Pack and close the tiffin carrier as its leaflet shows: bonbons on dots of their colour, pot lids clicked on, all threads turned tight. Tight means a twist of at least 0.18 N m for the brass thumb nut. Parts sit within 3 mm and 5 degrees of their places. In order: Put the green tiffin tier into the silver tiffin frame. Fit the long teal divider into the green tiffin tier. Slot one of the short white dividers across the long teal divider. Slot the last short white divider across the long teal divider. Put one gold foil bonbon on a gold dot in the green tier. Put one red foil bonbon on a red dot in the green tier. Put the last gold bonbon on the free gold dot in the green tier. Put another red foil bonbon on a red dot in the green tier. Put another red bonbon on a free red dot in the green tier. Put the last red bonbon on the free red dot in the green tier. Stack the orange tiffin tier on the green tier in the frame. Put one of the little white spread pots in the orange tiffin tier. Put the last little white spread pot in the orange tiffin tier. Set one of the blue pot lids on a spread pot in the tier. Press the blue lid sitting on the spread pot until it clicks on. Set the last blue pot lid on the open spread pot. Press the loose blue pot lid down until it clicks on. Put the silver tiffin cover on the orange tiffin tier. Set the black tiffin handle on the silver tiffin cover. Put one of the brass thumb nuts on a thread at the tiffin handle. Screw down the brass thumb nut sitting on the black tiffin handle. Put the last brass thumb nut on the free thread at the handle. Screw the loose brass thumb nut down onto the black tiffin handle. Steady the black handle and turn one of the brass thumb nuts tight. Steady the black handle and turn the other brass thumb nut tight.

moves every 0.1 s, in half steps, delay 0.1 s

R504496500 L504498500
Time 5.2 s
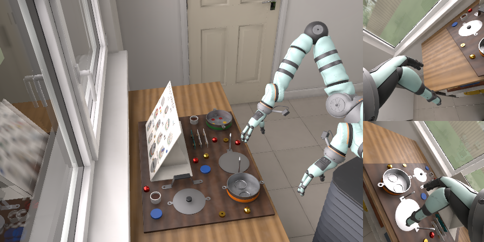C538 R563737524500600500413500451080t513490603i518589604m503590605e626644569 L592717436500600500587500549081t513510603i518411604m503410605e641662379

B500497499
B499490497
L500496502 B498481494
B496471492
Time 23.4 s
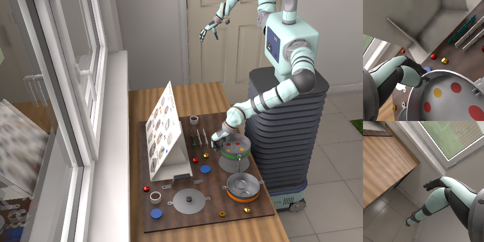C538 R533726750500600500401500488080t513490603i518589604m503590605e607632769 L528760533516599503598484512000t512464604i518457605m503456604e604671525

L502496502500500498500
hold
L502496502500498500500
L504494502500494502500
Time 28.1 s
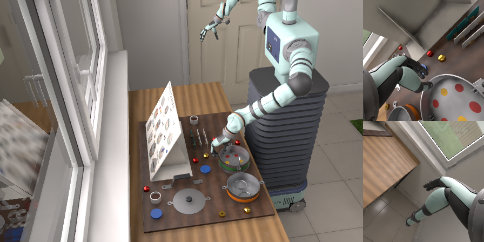C538 R533726750500600500401500488080t513490603i518589604m503590605e607632769 L529769534514599504598485516018t512476604i518446605m503446605e601675525

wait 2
Lt500504501i500495502m500497501
Lt500514503i500484503m501489503
Lt500526501i501475501m501476502
Lt500529498i502473498m502470500
Lt501522497i502480497m502475498
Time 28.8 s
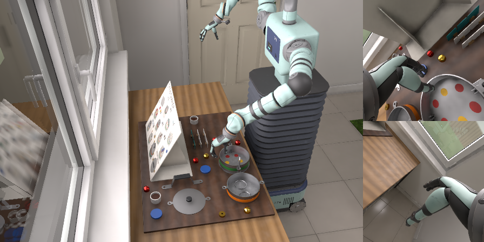C538 R533726750500600500401500488080t513490603i518589604m503590605e607632769 L529769534514599504598485516042t512488607i518431608m504435607e601675525

hold
hold
Li500498499
L500496504t500494501i500503501m500502500
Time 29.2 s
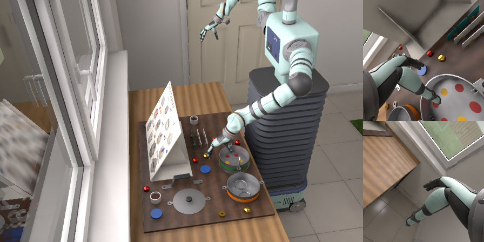C538 R533726750500600500401500488080t513490603i518589604m503590605e607632769 L529769534514599504598485516081t513510604i520413605m505411606e601675525

L495486518t500488501i500508500m500508500
L489474537498500502500t500485501i500511500m500512500
L482468555t499488500i500509499m500511500
L475466570500502504500t499489500i500509500m500512500
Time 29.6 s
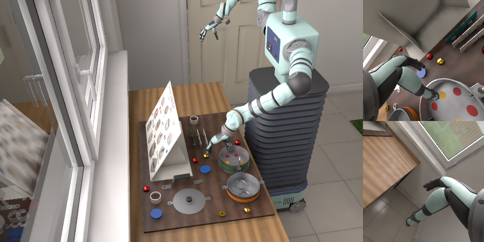C538 R533725750500600500401500488080t513490603i518589604m503590605e607632769 L527766538514599504598486516068t513499605i520421606m505418605e601675525

L474466576500502504500t500488500i500512500m500512500
L474470578t500487500i500512500m500512500e465496513
L474474578498500502500t500488500i500511500m500512500e457498517
L474478578498502504500t500490500i500512500m500512500e455502519
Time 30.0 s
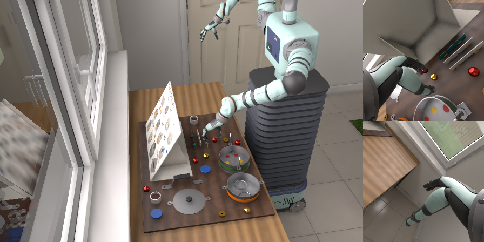C538 R533726750500600500401500488080t513490603i518589604m503590605e607632769 L521760554512599503598488515040t513486605i520434606m505432606e595674527

L474480578500502504500t500491500i500511500m500512500
L474482578500500504500t501488497i499507499m500507498
L474484580t500499500i500503500m500502500
L472484580500502504500t500495498i500504499m500503499
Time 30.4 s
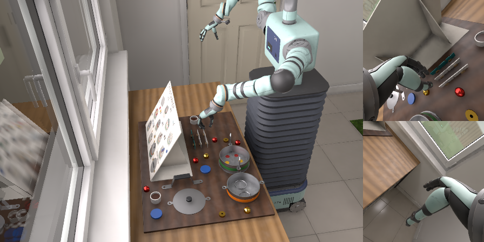C538 R533726750500600500401500488080t513490603i518589604m503590605e607632769 L515755574509600502598491515013t513472604i520447605m505446605e583675534

L472486578500502504500t502480492i499512496m499511496
L474486578498502504500t500501500i500501500m500501500
L474488580t501493498i499504499m500503499e445502546
L474490580500500504500t499511504i501494502m501496503e446502552
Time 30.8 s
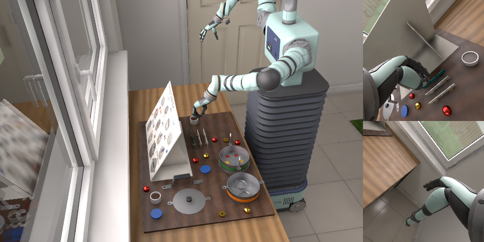C538 R533726750500600500401500488080t513490603i518589604m503590605e607632769 L509753589507600501599493514000t514462601i519454603m505452603e574677540

L474490578500500504500
L472490578500502504500
L472492578500502504500t500504501m500499500
L474492578498502504500
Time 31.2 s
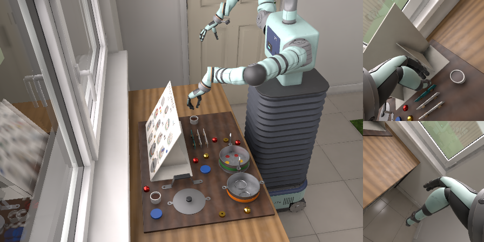C538 R533726750500600500401500488080t513490603i518589604m503590605e608632769 L503752607505600501599495513011t513472604i520448605m506449606e563678552

L474494580498502504500
L474494578500500504500
L474494576500500504500e467506571
L477496570500502504500
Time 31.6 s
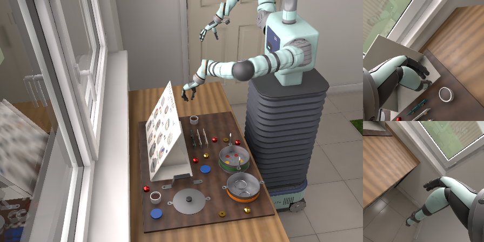C538 R533726751500600500401500488080t513490603i518589604m503590605e608632769 L495751627502600500599497513013t513473605i520448605m506448605e552680570

L483496543500502504500
L493498509500500504500
L503506462
L512514423
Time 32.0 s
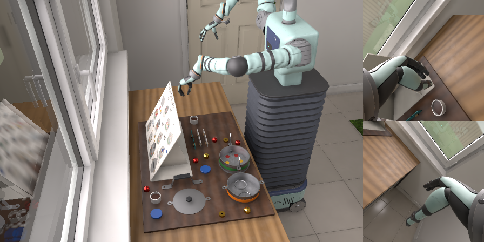C538 R533726751500600500401500488080t513490603i518589604m503590605e608631769 L492751634500600500599500512013t513473605i520448605m506448605e551682573

L517522404
L517530400
L515536401e535510437
L515540403
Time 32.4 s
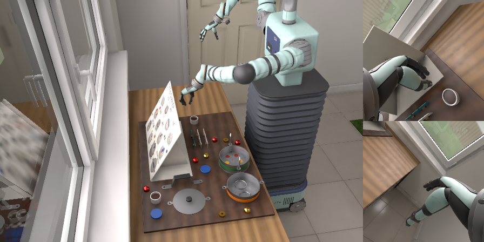C538 R533726750500600500401500488080t513490603i518589604m503590605e608631769 L494756616500600500599500512013t513473605i520448605m506448605e557683561

L515542405
L515544407
L515548407
L513548411
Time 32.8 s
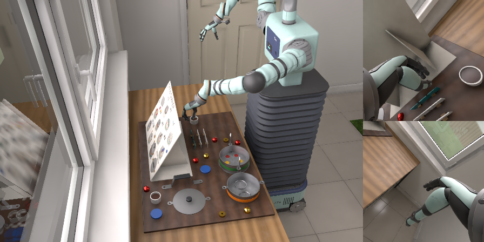C538 R533726750500600500401500488080t513490603i518589604m503590605e608631769 L497766595500600500599500512013t513473605i520448605m506448605e565687549

L511538429e524512478
L510528449
L506514471
hold
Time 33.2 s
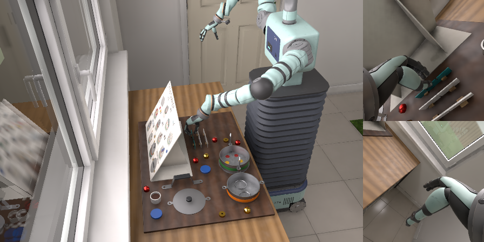C538 R533726750500600500401500488080t513490603i518589604m503590605e608632769 L499776578500600500599500512013t513473605i520448605m506448605e572691543

hold
hold
L502508502
L502520502
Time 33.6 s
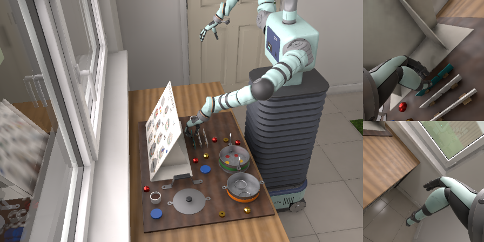C538 R533726750500600500401500488080t513490603i518589604m503590605e608632769 L499776578500600500599500512013t513473605i520448605m506448605e572691543

L502524500
L502522500
L504512500
hold
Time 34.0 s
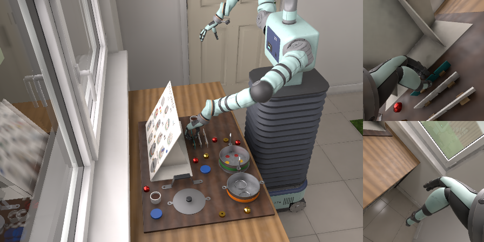C538 R533726750500600500401500488080t513490603i518589604m503590605e608632769 L499781578500600500599500512013t513473605i520448605m506448605e571694544

L502498500
Lt500496500i500503500m500503500
Lt500494500i500505500m500505500
Li500505500m500505500
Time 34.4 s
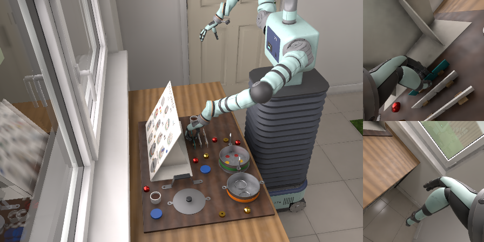C538 R533726750500600500401500488080t513490603i518589604m503590605e608632769 L499782578500600500599500512010t513472605i520449605m506449605e571695544

Lt500495500i499506500m500505500
Lt500495500i499506500m500505500
Lm500503500
Lt500496498i500502499m500502499
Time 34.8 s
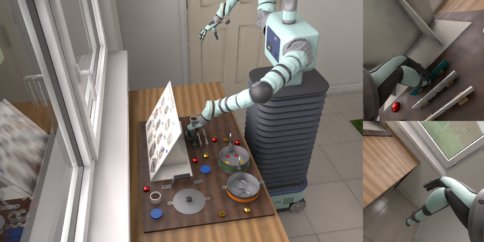C538 R533726750500600500401500488080t513490603i518589604m503590605e608632769 L499782578500600500599500512000t513467605i520455606m506455606e571695544

hold
L502494500
L502478500m499501499
L502462502
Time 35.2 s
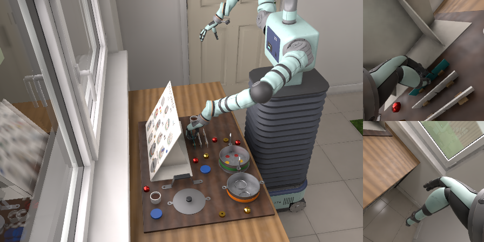C538 R533726750500600500401500488080t513490603i518589604m503590605e608632769 L499780578500600500599500512000t513467604i520455605m506455605e571694544

L499460516
L497468534
L493478565e468492530
L489480593
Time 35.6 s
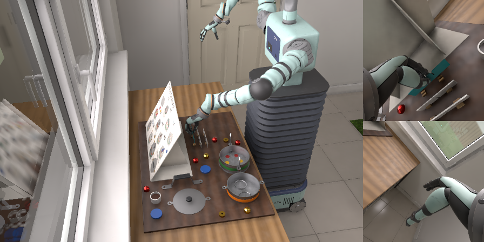C538 R533726750500600500401500488080t513490603i518589604m503590605e608632769 L498774584500600500599500512000t513466604i520455605m505455605e570691544

L488480605
L488476607
L488472607e455498566
L488472605e457496571
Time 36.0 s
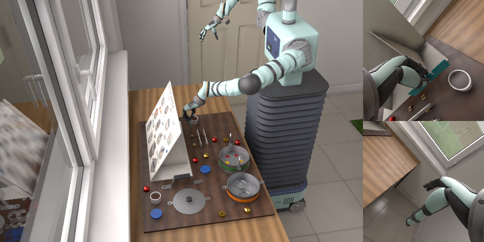C538 R533726750500600500401500488080t513490603i518589604m503590605e608632769 L495770607500600500599500512000t513466604i520455605m505455605e561692555

L488472603e461498575
L488470605e466498579
L488474605e470502584
L488478603e474502588
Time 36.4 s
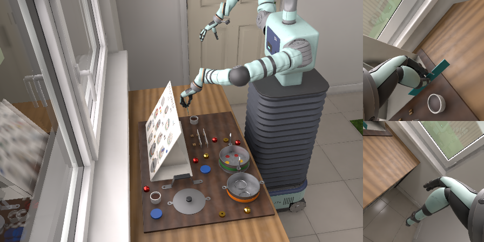C538 R533726750500600500401500488080t513490603i518589604m503590605e608632769 L492764630500600500599500512000t513466604i520455605m505455605e553691572

L491484591
L493490567
L491492515
L493494462
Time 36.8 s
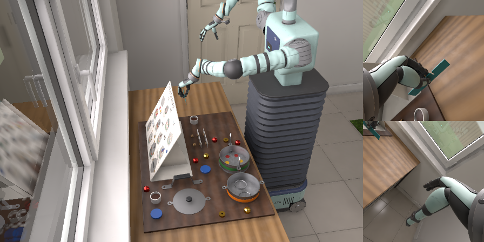C538 R533726751500600500401500488080t513490603i518589604m503590605e608632769 L490762648500600500599500512000t513466604i520455605m505455605e549691589

L496494420
L498494396
L504494387e524484416
L510492389e528480418
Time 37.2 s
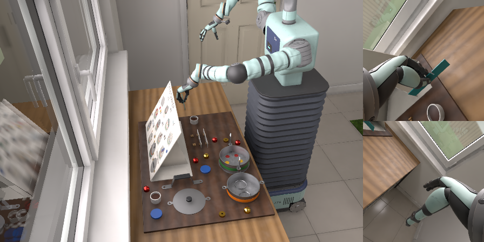C538 R533726750500600500401500488080t513490603i518589604m503590605e608631769 L489761630500600500599500512000t513466604i520455605m505455605e551690577

L516490391500502500500e534482419
L520492390
L524490392
L530492391
